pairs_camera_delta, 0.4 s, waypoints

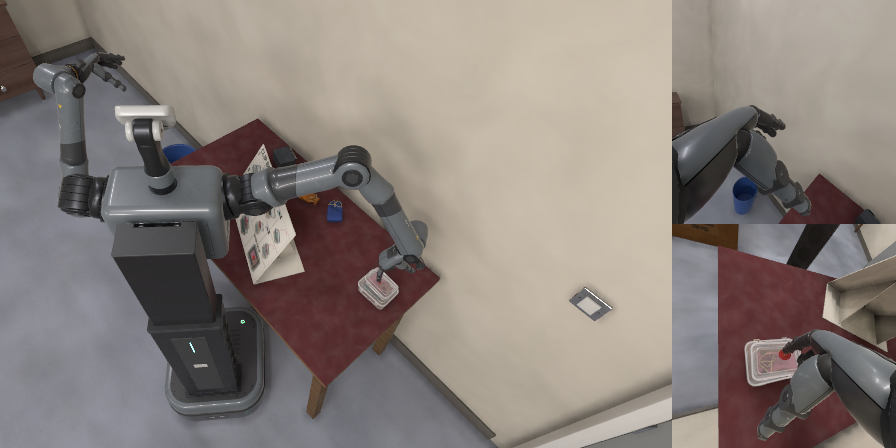R 202 169 1544, 30 53 80, -95 20 22, 71, tips 17 -13 122, 29 106 123, 6 44 75, -13 40 67. L -694 -485 1448, 65 13 75, 27 88 -39, 96, tips 17 13 122, 29 -106 123, 6 -107 125, -18 -107 121. Base. Camera 1476, 10 -57 -81

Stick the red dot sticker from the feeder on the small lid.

R: position x=+2 y=-1 z=-1 grip=+1 thumb thumb_x=+0 thumb_y=+1 thumb_z=+0 index index_x=+0 index_y=-1 index_z=+1 middle middle_x=+0 middle_y=+0 middle_z=+0 ring ring_x=+0 ring_y=+0 ring_z=+0 | L: position x=-1 y=+0 z=+0 rotation rx=+0.0 ry=+0.0 rz=-0.1 index index_x=+0 index_y=+0 index_z=+0 middle middle_x=+0 middle_y=+0 middle_z=+0 | base forward=+0 left=+0 turn_left=+0.1
